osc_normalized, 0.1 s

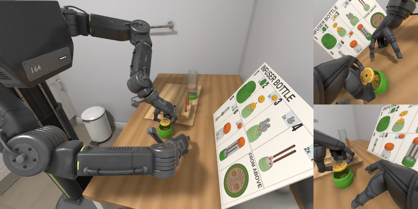R 550 -27 36, -43 57 -70, 80 60 0, 81, tips 13 -8 104, 20 86 105, 5 86 105, -8 34 55, -18 33 50. L 512 49 60, 0 0 -100, -100 3 0, 23, tips 14 -15 90, 14 -64 91, 5 -38 53, -8 -36 47, -18 -35 42. Base. Camera 621 -419 471, -24 80 -55, 97 23 -8

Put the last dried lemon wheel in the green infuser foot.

[0.000, 0.000, 0.000, 0.000, 0.000, 0.000, -1.00, 0.000, 0.000, 0.000, 0.000, 0.000, 0.000, 0.000, 0.000, 0.000, 0.000, 0.000, 0.000, 0.000, 0.000, 0.000, 0.000, 0.000, 0.000, 0.000, 0.000, 0.000, 0.79, 0.000, 0.000, 0.000, 0.000, 0.000, 0.000, 0.000, 0.000, 0.000, 0.000, 0.000, 0.000, 0.000, 0.000, 0.000, 0.000, 0.000, 0.000]
